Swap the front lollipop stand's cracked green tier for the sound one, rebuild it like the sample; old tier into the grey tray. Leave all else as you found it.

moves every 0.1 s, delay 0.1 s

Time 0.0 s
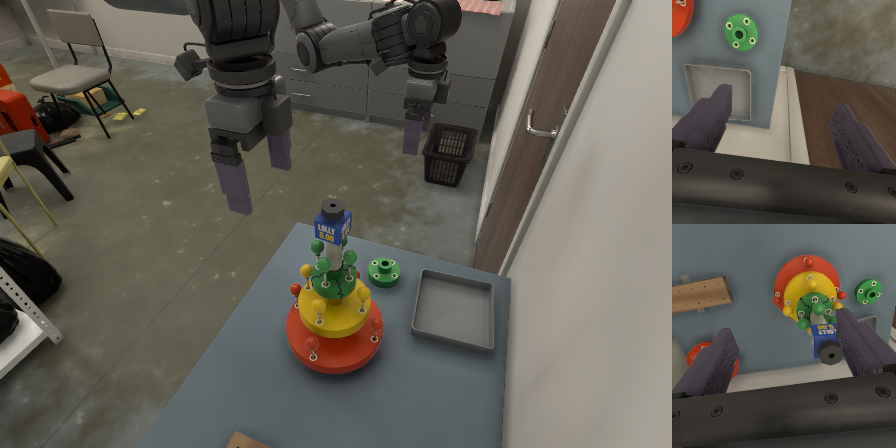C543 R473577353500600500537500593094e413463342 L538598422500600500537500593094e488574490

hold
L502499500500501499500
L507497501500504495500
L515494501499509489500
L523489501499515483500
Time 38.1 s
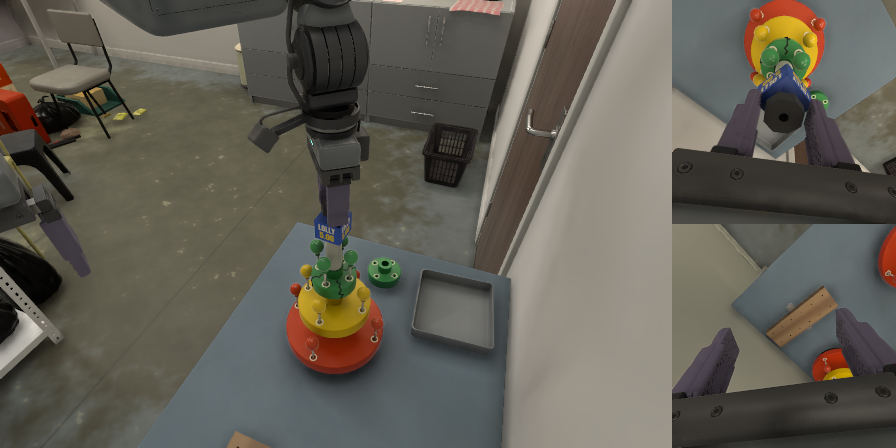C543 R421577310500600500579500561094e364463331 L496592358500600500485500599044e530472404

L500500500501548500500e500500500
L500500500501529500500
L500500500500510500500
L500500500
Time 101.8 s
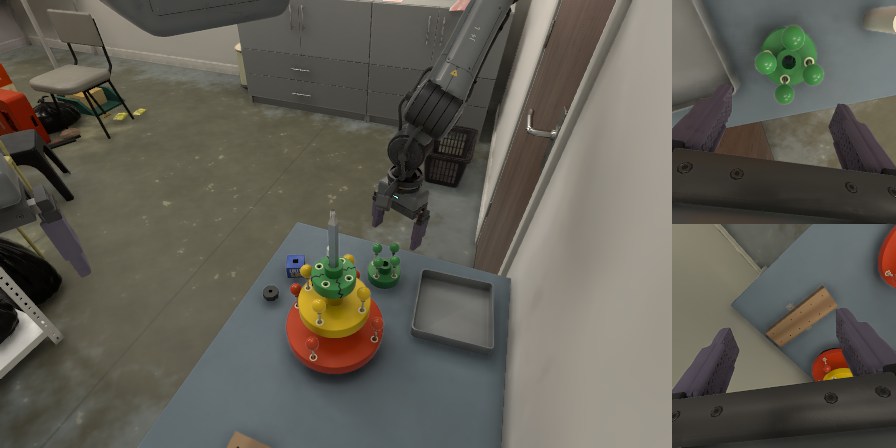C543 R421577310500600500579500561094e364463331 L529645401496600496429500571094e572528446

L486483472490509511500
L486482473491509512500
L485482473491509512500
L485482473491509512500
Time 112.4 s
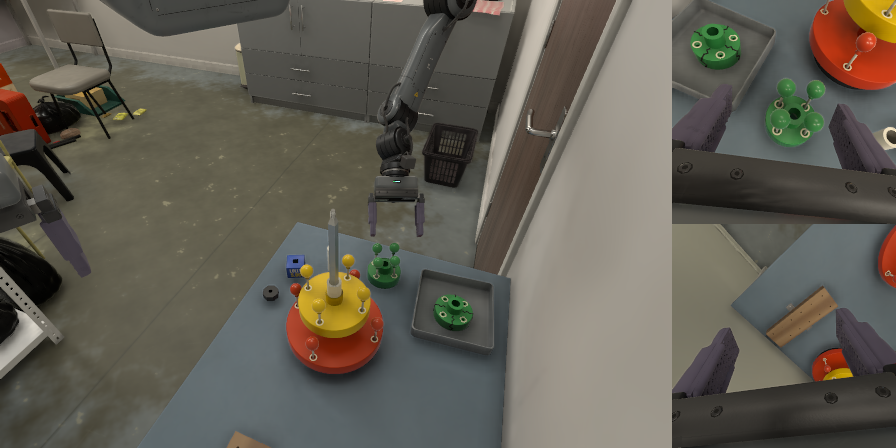C543 R421577310500600500579500561094e364463331 L529650406499559419400500501094e563549497

L488530512498497500500
L495523505
L500513501500499500500
hold
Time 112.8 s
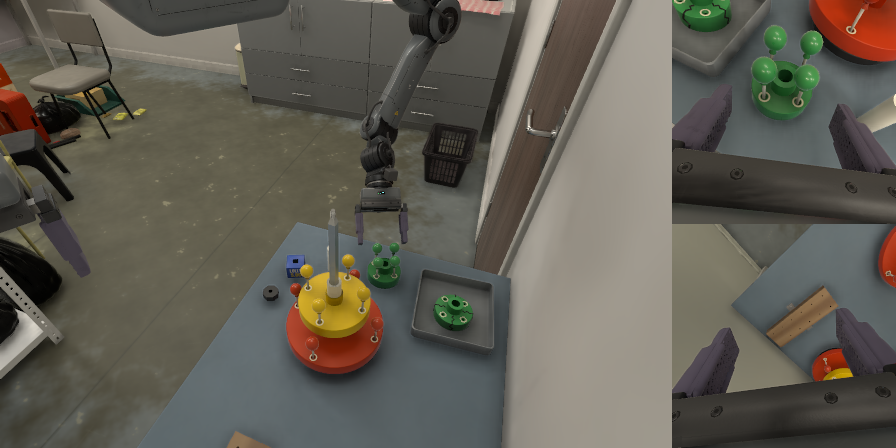C543 R421577310500600500579500561094e364463331 L525661410502557418400500497094e556560496

hold
hold
L501506492
L501512483
L500515477
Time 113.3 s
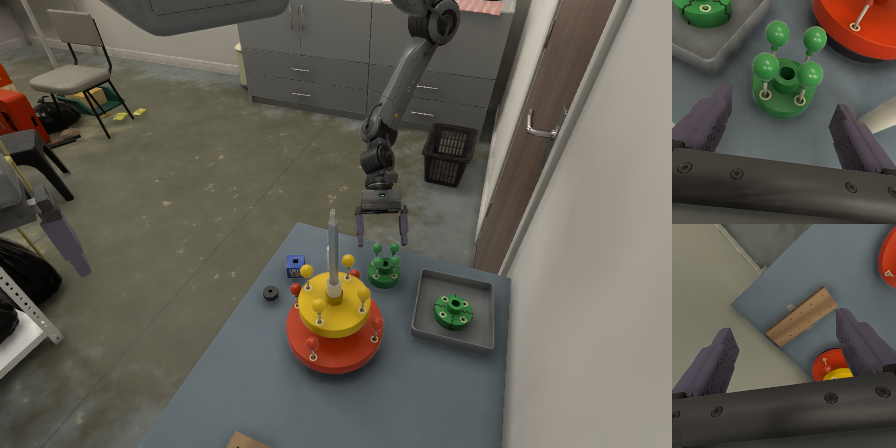C543 R421577310500600500579500561094e364463331 L525664408503557418400500497094e554563493

L501515477
L501514480e494511481
L501512482
L501509486
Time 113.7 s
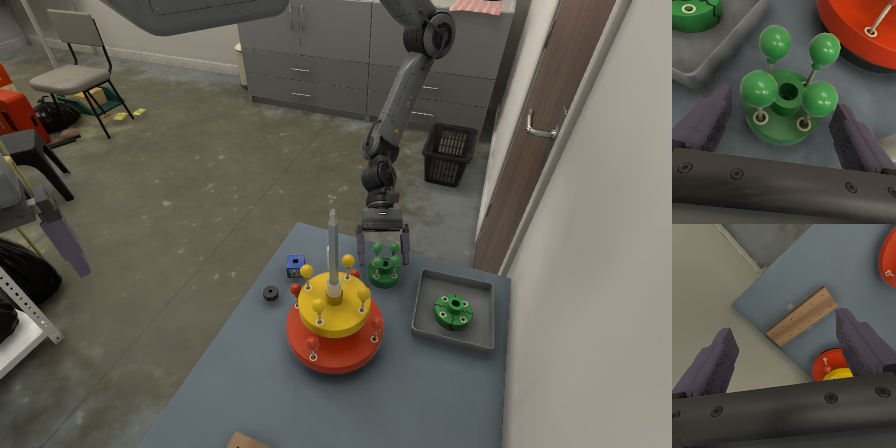C543 R421577310500600500579500561094e364463331 L525670400503557418400500497094e552567487

L500507491
L500504496
hold
hold
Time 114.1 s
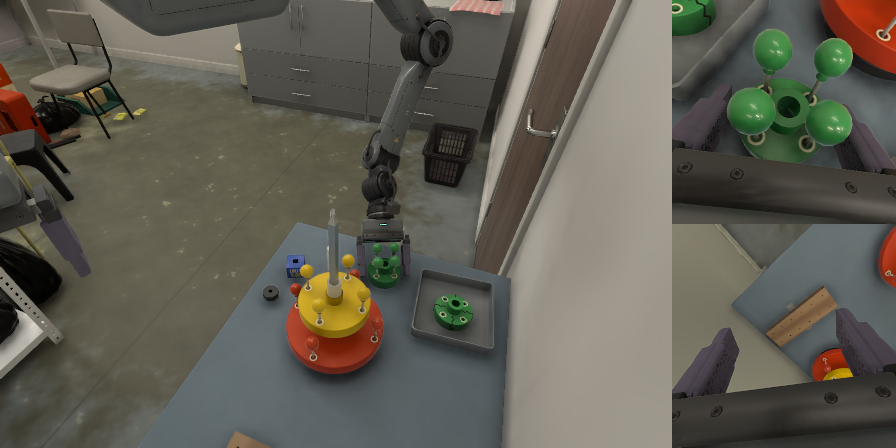C543 R421577310500600500579500561094e364463331 L526673395503557418400500497094e550570483

hold
L500500500
L500500500500500500477
hold
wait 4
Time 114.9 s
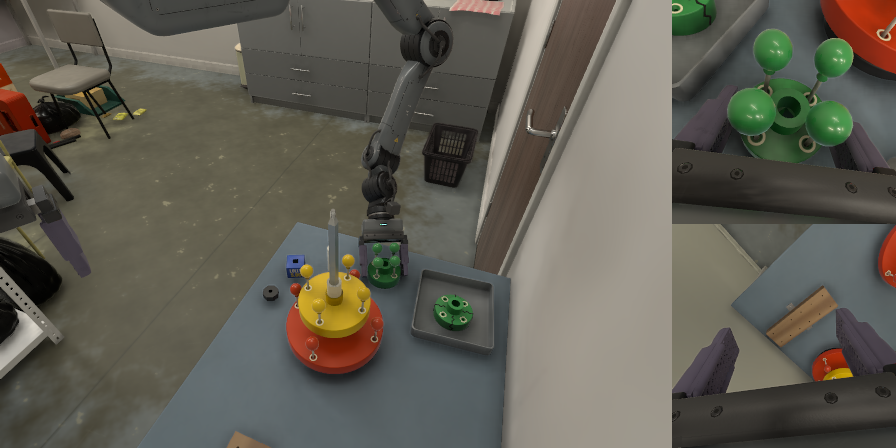C543 R421577310500600500579500561094e364463331 L526673395503557418400500497078e550570483

hold
L500500500500500500493
L500493500
L500482500
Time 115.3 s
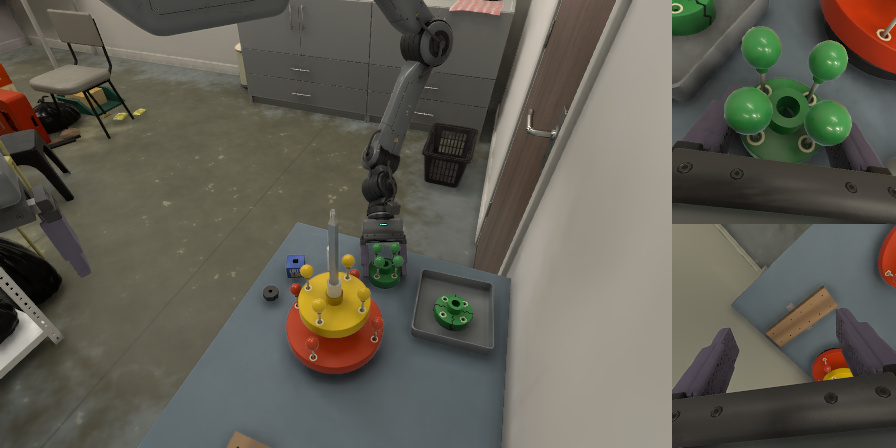C543 R421577310500600500579500561094e364463331 L525672395503557418400500497077e551569484

L499470498500502500500
L496460495500506500500
L493455492500511500500
L491452489500515500500
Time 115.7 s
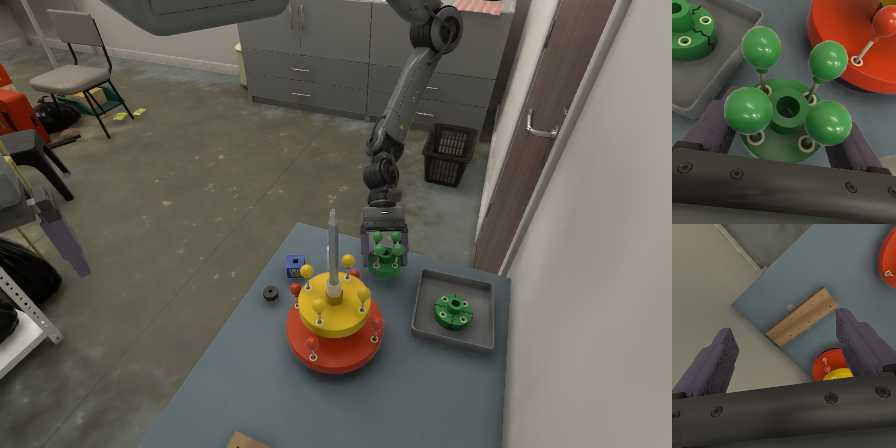C543 R421577310500600500579500561094e364463331 L525661394500558418400500501077e557562487

L489450487500517501500
L488450487500518501500
L488450488499518500500e519465500
L488450489499518500500e516467499
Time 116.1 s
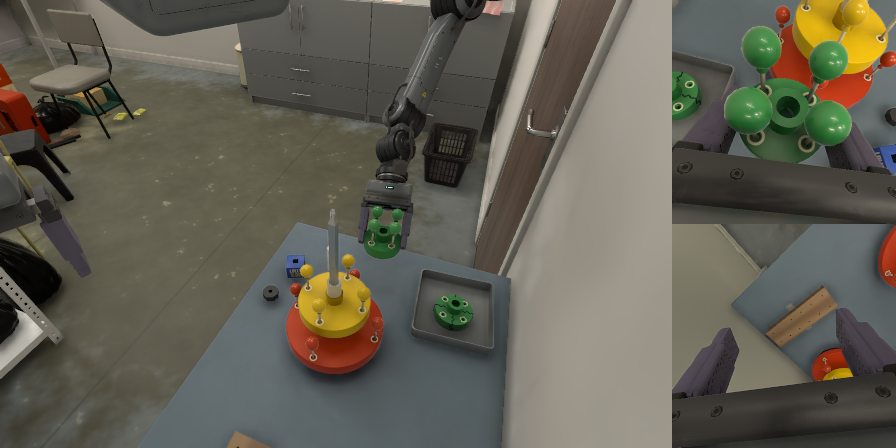C543 R421577310500600500579500561094e364463331 L519636388478558421404500528077e568543489

L488450488500518501500
L488450488501518501500
L489450488500518500500
L489450489500518500500
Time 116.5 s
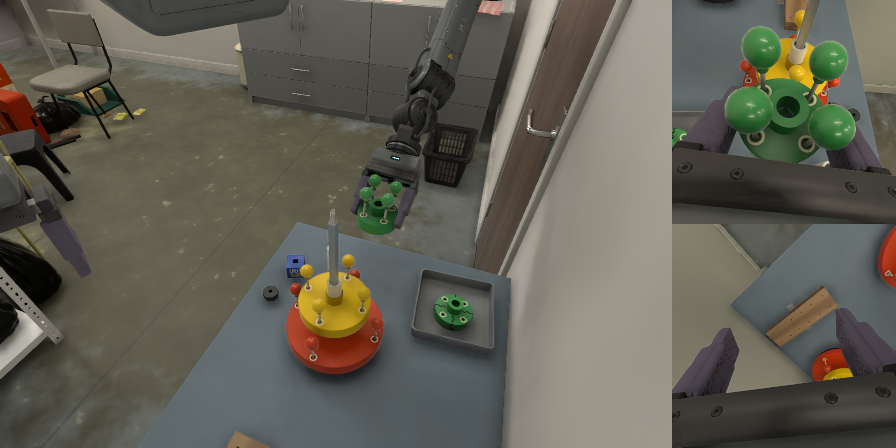C543 R421577310500600500579500561094e364463331 L514614384457557430415500552077e573531489

L489450489500518501500
L489452487500518500500
L487458484500518500500
L484465480501518500500e506486462
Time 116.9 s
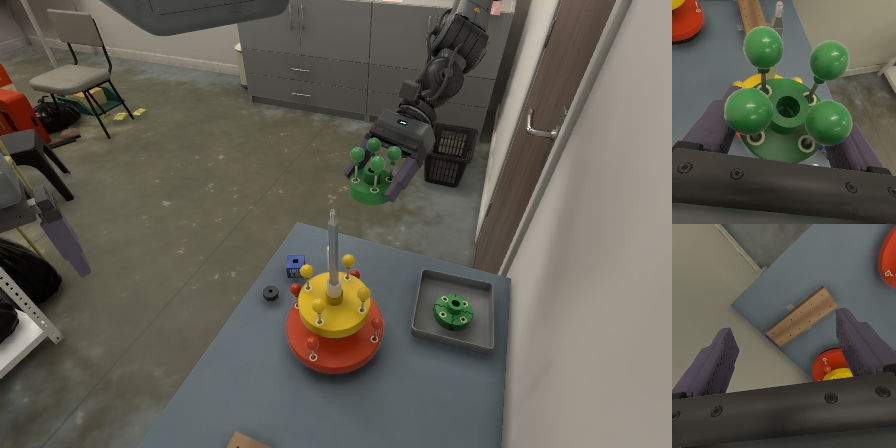C543 R421577310500600500579500561094e364463331 L510595379442557442430501571077e576525484

L481475476501517500500e504488454
L478485471500517500500
L477495469500517501500
L478501469499515501500
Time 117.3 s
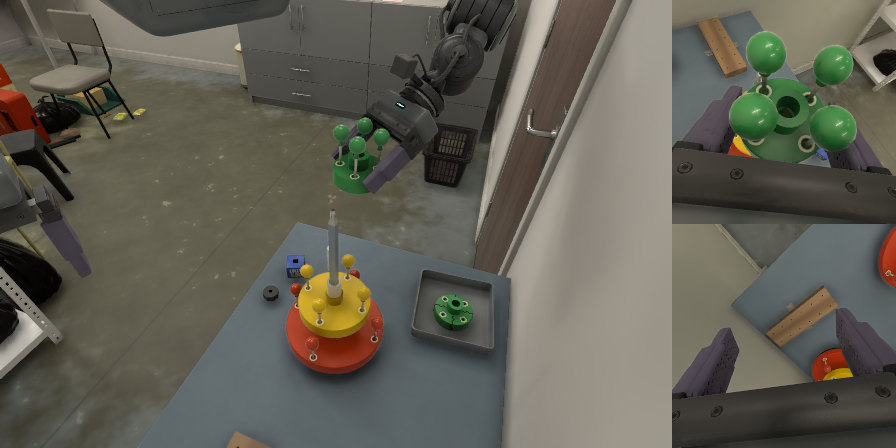C543 R421577310500600500579500561094e365463331 L502584369429558460451500587077e577520465

L482504474499511500500
L487505482500507500500
L493503490500504500500
hold
